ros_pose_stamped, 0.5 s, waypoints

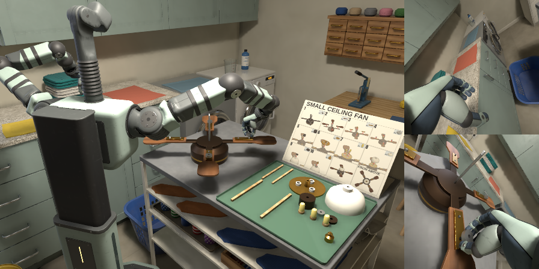R 473 -492 124, 4 0 -100, 50 87 2, 19, tips 12 22 104, 18 54 105, 3 53 105, -11 48 102. L 425 330 283, 0 0 -100, -99 -17 0, 48, tips 13 -9 104, 17 -70 106, 4 -70 105, -10 -71 103. Base. Camera -811 -653 712, 87 26 -42, 28 -96 -1
right_pose: {position: {x: 0.4732, y: -0.4917, z: 0.1239}, orientation: {x: 0.256, y: 0.966, z: 0.004, w: 0.017}}
right_gripper: {position: 0.0191}
right_thumb: {thumb_x: 0.0116, thumb_y: 0.0217, thumb_z: 0.1045}
right_index: {index_x: 0.0176, index_y: 0.0539, index_z: 0.1052}
right_middle: {middle_x: 0.0032, middle_y: 0.0528, middle_z: 0.1051}
right_ring: {ring_x: -0.0106, ring_y: 0.0476, ring_z: 0.1022}
left_pose: {position: {x: 0.4252, y: 0.3301, z: 0.2830}, orientation: {x: -0.764, y: 0.645, z: -0.002, w: 0.001}}
left_gripper: {position: 0.0480}
left_thumb: {thumb_x: 0.0127, thumb_y: -0.0091, thumb_z: 0.1043}
left_index: {index_x: 0.0173, index_y: -0.0699, index_z: 0.1056}
left_middle: {middle_x: 0.0035, middle_y: -0.0695, middle_z: 0.1052}
left_ring: {ring_x: -0.0105, ring_y: -0.0706, ring_z: 0.1026}
base: {forward: 0.0000, left: 0.0000, turn_left: 0.000}

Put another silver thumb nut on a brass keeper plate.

right_pose: {position: {x: 0.4727, y: -0.4927, z: 0.1173}, orientation: {x: 0.257, y: 0.966, z: 0.005, w: 0.014}}
right_gripper: {position: 0.0036}
right_thumb: {thumb_x: 0.0135, thumb_y: 0.0323, thumb_z: 0.1015}
right_index: {index_x: 0.0175, index_y: 0.0476, index_z: 0.1031}
right_middle: {middle_x: 0.0032, middle_y: 0.0488, middle_z: 0.1031}
left_pose: {position: {x: 0.4261, y: 0.3296, z: 0.2826}, orientation: {x: -0.764, y: 0.645, z: -0.002, w: 0.002}}
left_gripper: {position: 0.0482}
left_thumb: {thumb_x: 0.0126, thumb_y: -0.0088, thumb_z: 0.1041}
left_index: {index_x: 0.0179, index_y: -0.0703, index_z: 0.1048}
left_middle: {middle_x: 0.0033, middle_y: -0.0700, middle_z: 0.1057}
left_ring: {ring_x: -0.0104, ring_y: -0.0707, ring_z: 0.1026}
base: {forward: -0.0002, left: -0.0001, turn_left: 0.000}
